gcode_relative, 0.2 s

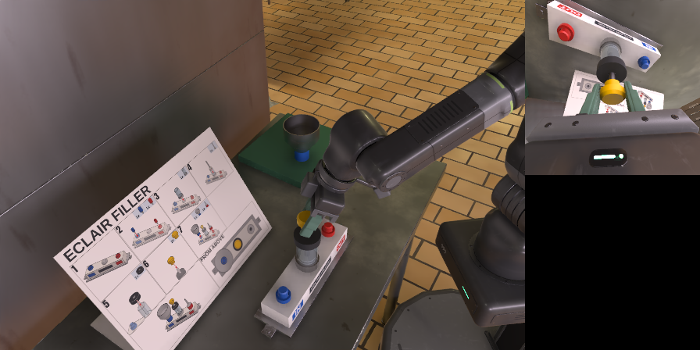R 534 14 1029, 38 -6 -92, 17 98 1, 38. Camera 625 575 1668, -2 -74 -67, -99 8 -7

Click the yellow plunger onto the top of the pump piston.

G91 G1 X-0.6 Y0.1 Z6.7 A0.0 B0.0 C0.0 S29.6
